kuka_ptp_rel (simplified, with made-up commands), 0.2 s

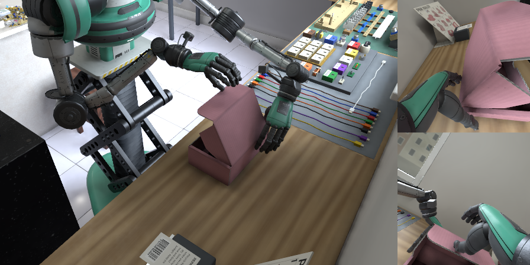R joints 10 13 -50 130 -46 -62 55, 445 28 1004, 70 17 -69, 70 -1 71, 55, tips 15 12 124, 21 82 125, 4 82 125, -12 83 121, -27 84 109. L joints 56 19 -45 54 82 -76 -45, 551 81 822, -31 -10 -95, -40 92 3, 96, tips 15 12 123, 22 -105 124, 4 -107 125, -13 -107 122, -28 -104 102. Torso joints 278. Base. Camera 846 -684 1535, -43 61 -67, 81 59 2

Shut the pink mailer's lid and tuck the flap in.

R: PTP_REL {A1 -0.82, A2 0.28, A3 -0.27, A4 -0.93, A5 -1.31, A6 0.46, A7 0.90}
R: GRIP(55.1)
L: PTP_REL {A1 -0.08, A2 0.05, A3 -0.03, A4 0.24, A5 -0.04, A6 0.02, A7 0.17}
